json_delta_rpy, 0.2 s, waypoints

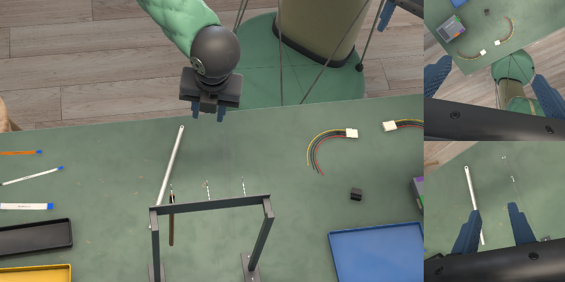R 688 78 170, 0 0 -100, -44 90 0, 37. L 536 356 466, 0 0 -100, 0 -100 0, 110. Camera 1271 398 1321, -41 -22 -89, -56 83 6

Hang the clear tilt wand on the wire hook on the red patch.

{"right": {"position": {"x": -24.4, "y": 15.5, "z": -47.4}, "rotation": {"roll": 0.4, "pitch": -0.2, "yaw": 4.5}}, "left": {"position": {"x": -0.6, "y": -0.1, "z": 0.4}, "rotation": {"roll": 0.1, "pitch": -0.1, "yaw": 0.0}}}
